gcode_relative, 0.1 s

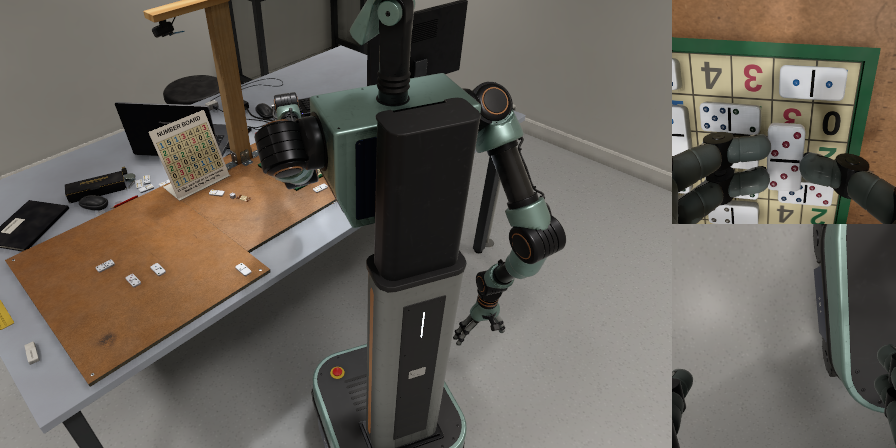R 2 -310 447, 0 0 -100, 9 100 0, 126, tips 0 -75 146, 12 74 147, -12 74 147. L 617 95 788, 3 -5 -100, -42 90 -6, 18, tips 0 18 129, 12 -16 131, -12 -16 131. Base. Camera -872 415 1793, 73 -22 -64, -32 -95 -3

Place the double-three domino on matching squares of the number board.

T2 G91 G1 X-1.1 Y0.0 Z-7.1 A0.0 B0.0 C0.0 S2.9
